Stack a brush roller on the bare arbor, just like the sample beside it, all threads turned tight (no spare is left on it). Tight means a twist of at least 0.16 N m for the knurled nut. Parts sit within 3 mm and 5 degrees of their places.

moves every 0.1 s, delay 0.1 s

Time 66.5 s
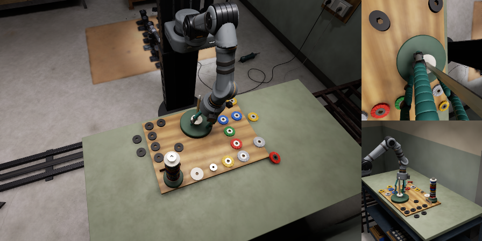C556 R523707392477596516421472554078e532588411

R501459500
R500452501500500500503
R500448500499500499500
R500448500499500498500
R503448500499500497500
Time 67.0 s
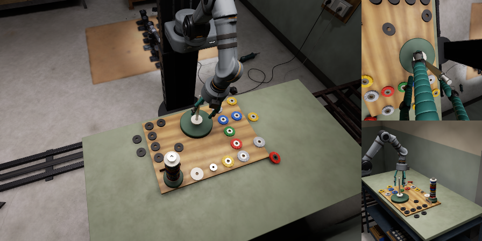C556 R523683392479597514420475555081e527573426

R508453497498500496500
R524473489497500495500
R540495481496500495500
R548511476496500494500
R548518476494500493500
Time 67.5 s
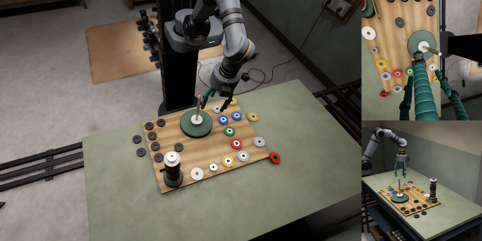C556 R541674384490599506418488556081e530571429

R545521478493500493500
R544523479492500492500
R544525479492500491500
R544525478491500491500
R544525478491500492500
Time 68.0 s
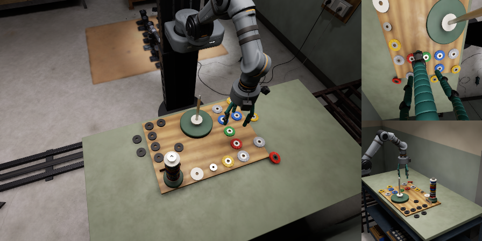C556 R562685373502600494418505557081e541579423

R544524478491500492500
R545524478491500492500
R545523478491499492500
R545523479492499492500
R544523479492499493500
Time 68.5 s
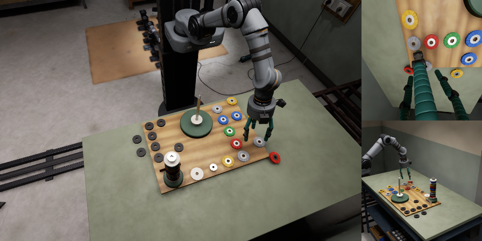C556 R586699362515597480419523554081e553591417

R545522478492499494500
R545521478493500494500
R543519479494500494500
R539516480495499495500
R530511484
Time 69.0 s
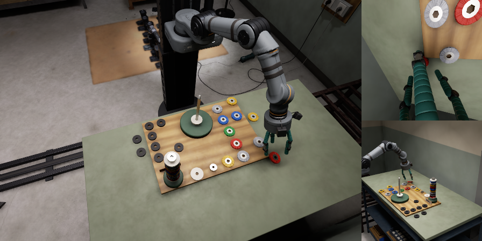C556 R609709350524593471421536550081e565609414

R521507489
R511503494
hold
hold
hold
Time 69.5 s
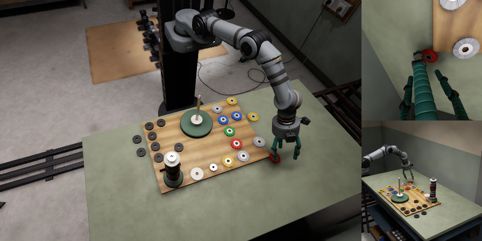C556 R614711347525592470422537550081e567616413

R500510499503501499500
R499518498506501499500
R498520497
R499515498
R500508500
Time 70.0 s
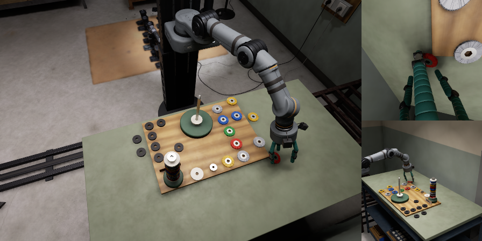C556 R614719347525593475422535552081e567625411

hold
hold
R500501500
R500502500
R500504500
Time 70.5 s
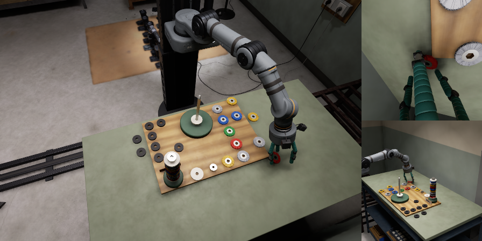C556 R614720347525593475422535552081e567626411

R500504500
hold
hold
R500500500501500500483
R501500499
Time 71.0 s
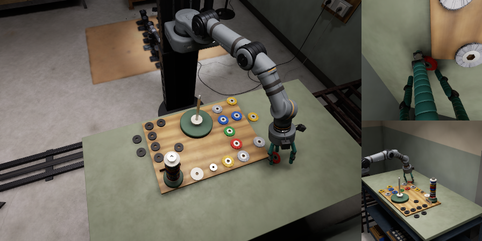C556 R614721347525593475422535552079e567627411

hold
hold
hold
hold
R500489501
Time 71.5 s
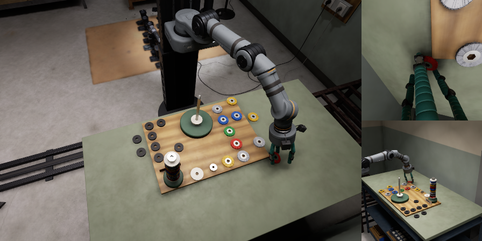C556 R614721347525594475422535552068e567628411

R497478503500500500506
R484475510499498499500e482459498
R470480516499496499500e471452499
R460480519500495498500
R457476522501493497500
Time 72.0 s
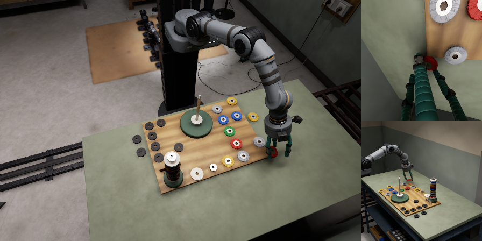C556 R601708354530592474420539547067e556606411

R457473524501490497500
R457471523501489497500
R458471522501488496500
R459470522500488495500
R459469523500487495500
